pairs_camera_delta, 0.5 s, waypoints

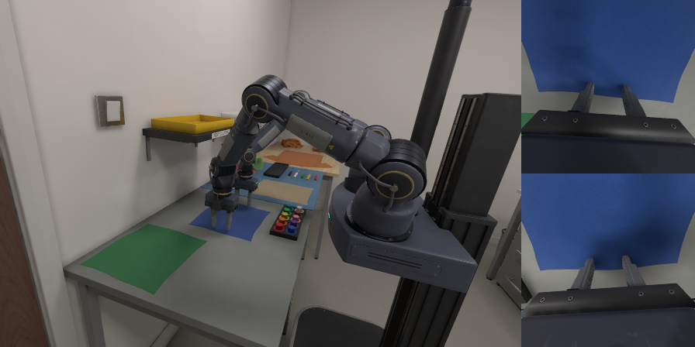R -78 131 1075, -8 95 30, -95 -17 27, 46. L -145 188 882, -8 95 30, 95 17 -28, 46. Base. Camera 480, 8 -95 -31

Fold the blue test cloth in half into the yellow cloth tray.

R: position x=+1 y=+7 z=+1 rotation rx=+0.2 ry=+0.4 rz=+0.6 | L: position x=-1 y=+6 z=+2 rotation rx=+0.1 ry=+0.0 rz=+0.1 | base forward=+0 left=+0 turn_left=+0.0
